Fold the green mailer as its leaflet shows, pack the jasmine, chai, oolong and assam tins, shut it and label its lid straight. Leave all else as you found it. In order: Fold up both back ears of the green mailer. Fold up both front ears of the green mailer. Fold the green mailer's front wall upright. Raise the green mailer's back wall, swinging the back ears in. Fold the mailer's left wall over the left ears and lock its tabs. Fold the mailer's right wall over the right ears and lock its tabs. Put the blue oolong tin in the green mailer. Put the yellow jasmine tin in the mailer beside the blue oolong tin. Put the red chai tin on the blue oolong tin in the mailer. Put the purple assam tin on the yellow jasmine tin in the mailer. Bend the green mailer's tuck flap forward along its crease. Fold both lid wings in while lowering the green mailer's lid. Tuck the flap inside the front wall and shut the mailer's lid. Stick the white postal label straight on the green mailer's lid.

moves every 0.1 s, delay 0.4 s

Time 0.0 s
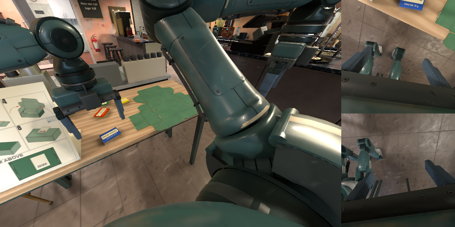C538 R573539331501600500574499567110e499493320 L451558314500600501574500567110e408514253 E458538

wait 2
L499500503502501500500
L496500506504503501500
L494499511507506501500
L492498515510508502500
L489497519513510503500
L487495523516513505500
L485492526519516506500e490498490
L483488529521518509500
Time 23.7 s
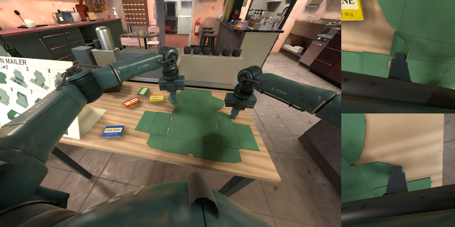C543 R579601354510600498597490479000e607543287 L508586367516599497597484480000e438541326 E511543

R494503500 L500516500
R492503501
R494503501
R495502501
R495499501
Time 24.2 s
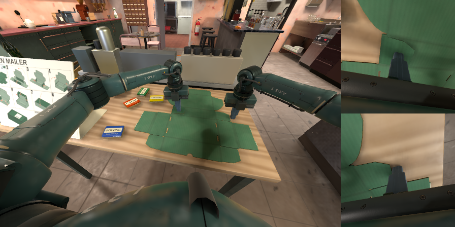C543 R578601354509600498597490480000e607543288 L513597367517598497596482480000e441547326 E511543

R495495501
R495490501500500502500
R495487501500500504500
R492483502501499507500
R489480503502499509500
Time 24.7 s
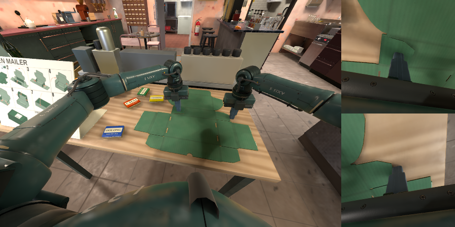C543 R577601354510600498597490479000e606543288 L512597367517598497596483480000e441547326 E511543

R484479503502500509500
R480481504502500509500 L501507499499500500500
R475484505501499508500
R472489506501499508500
R469496507501500508500
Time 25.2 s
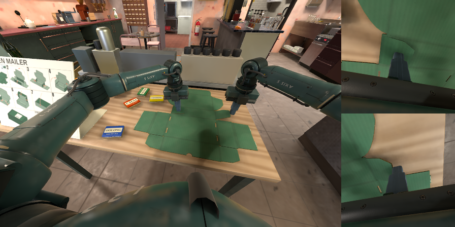C543 R575593354501600500598499479000e607541288 L512597367517599497596483480000e441547327 E511543

R470501507502500508500
R472509506501500506500
R475515506501500504500
R483520505
R491525503
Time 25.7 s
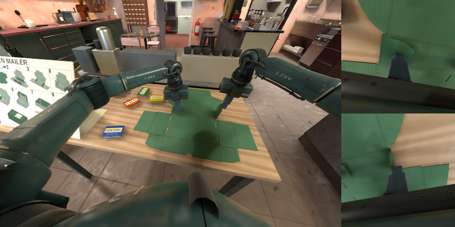C543 R562586357488599502597512480000e605540290 L512597367517598497596483480000e441547326 E511543

R496527502
R498525501
R500516500
R501507500
hold
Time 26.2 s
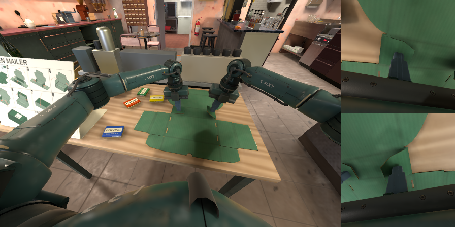C543 R552595359483598504596517480000e600545292 L512597367517598497596483480000e441547326 E511543

hold
R504488500499499497500 L494491501499499503500
R507470499498499495500 L488474502500499505500
R509455498498499493500 L485456503501499507500
R511454494498500492500 L485453500502500508500
R516467481499500493500 L478465490501500507500
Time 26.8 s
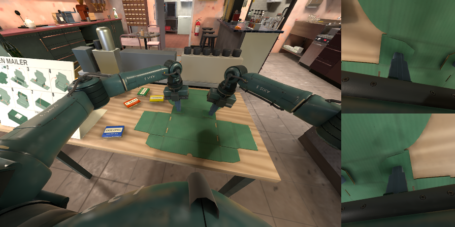C543 R552600359483598504596517480000e600547292 L512597367517598497596483480000e441547327 E511543

R521482465499500494500 L469481477501500506500
R523495453499500495500e537493471 L462493467501500505500
R521501450499500496500e537497468 L462500462501500504500e454497489
R518509448499500497500 L463508460500500503500
R514514449499500497500 L467513458500500503500
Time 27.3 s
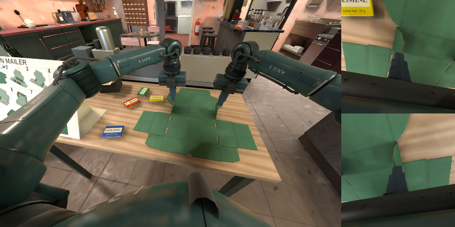C543 R558581353495600501598505481000e601537292 L502579364505600499598495481000e439536326 E511543

R511522449498500496500 L470520457500500504500
R509525449498500496500 L472524456500500504500
R508526450498500496500 L474525456500500504500
R507526451498500496500 L475526457500500504500
R504524465499500497500 L482523468500500503500
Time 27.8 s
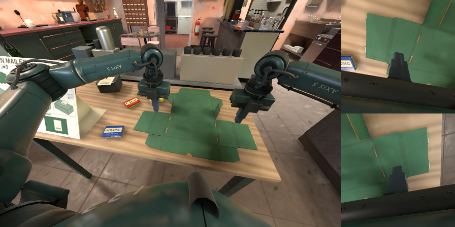C543 R568584328502600500598498481000e618537276 L484581344498600501598502481000e416536321 E511543

R502522480 L490522480499500502500
R500520493 L497520491
R499517498 L500518497
R498511500 L501512500
L501505500
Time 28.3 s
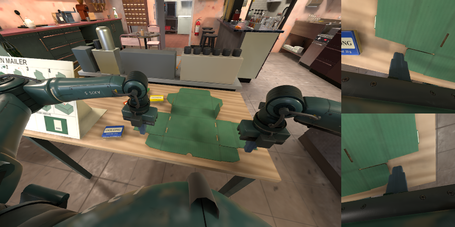C543 R571595307508600499598492481000e627542263 L473593326492600502598508481000e403541314 E511543

hold
hold
R495504502 L505503499
R491503503 L509502498
R487503504500499501500 L515502497
R489503503 L516502497
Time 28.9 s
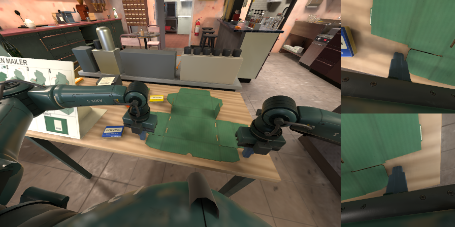C543 R571601305509600499598491481000e628544262 L472599324491600502598509481000e403544313 E511543

R492503502 L511502498
L507501499
L506498499
L506494499
L506489499
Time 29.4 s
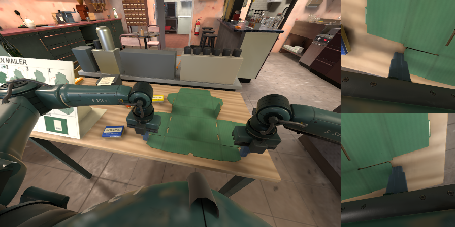C543 R569601305510600498598490481000e626544265 L476599323490600502598510482000e406544316 E511543

L507486499499500496500
L510484499499500492500
L513481498498500490500
L517480497498500489500
L521481496498501490500e503491502
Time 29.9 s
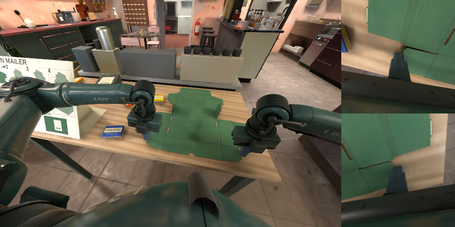C543 R569601305510599498598489481000e626544265 L476597323490599502598510482000e407543316 E511543

Re499498502 L526485495498501491500e508495504
L530489495498501491500e513497508
L532497494498500491500e516504508
L532505494498500492500e515507508
L529514494498500494500
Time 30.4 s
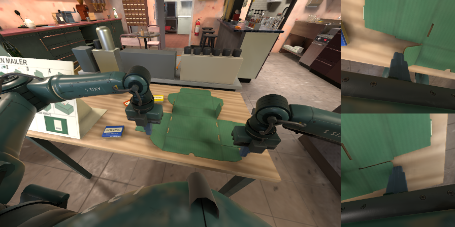C543 R569601305510599498598489481000e626544266 L481587322502600500598498482000e406540316 E511543

L525520495
L518521496
L510523498
L504526500500500499500
L501525500
